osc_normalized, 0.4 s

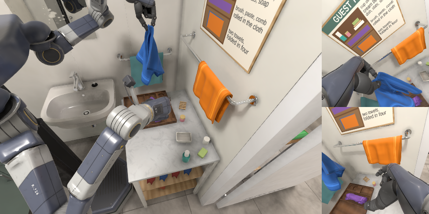R 502 -120 422, -1 77 -64, 100 1 -1, 55, tips 15 -1 125, 15 94 126, 6 44 74, -10 40 66, -21 39 59. L 531 123 612, 14 1 -99, -99 -1 -14, 0, tips 15 -37 124, 17 -55 125, 7 -45 63, -10 -43 56, -22 -42 51. Base. Camera 429 -530 850, 15 66 -74, 97 -23 -1

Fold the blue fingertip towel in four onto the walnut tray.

[0.000, 0.000, 0.000, 0.000, 0.000, 0.000, -0.14, 0.000, 0.000, 0.000, 0.000, 0.000, 0.000, 0.000, 0.000, 0.000, 0.000, 0.000, 0.000, 0.000, 0.000, 0.000, 0.000, 0.000, 0.000, 0.000, 0.000, 0.000, 1.00, 0.000, 0.000, 0.000, 0.000, 0.000, 0.000, 0.000, 0.000, 0.000, 0.000, 0.000, 0.000, 0.000, 0.000, 0.000, 0.000, 0.000, 0.000]
